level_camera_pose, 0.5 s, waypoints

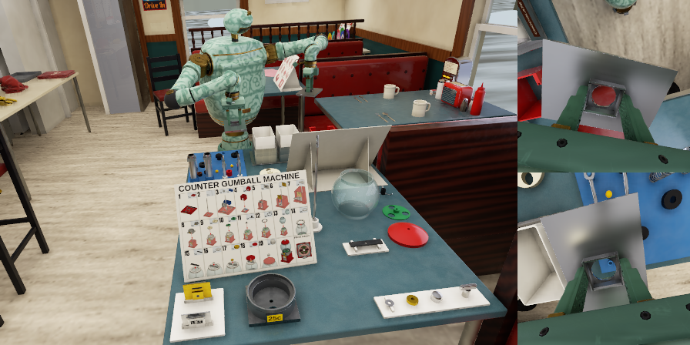R -144 577 1652, 1 100 0, -99 1 -12, 43. L 263 499 1941, 0 100 0, 42 0 91, 43. Base. Camera 778, -2 46 89, 100 4 0
R464644663501600500401501488043 L566625735500600500542500591043 B500500500

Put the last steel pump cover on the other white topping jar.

R485648678501600500401501488033 L566625735500600500542500591033
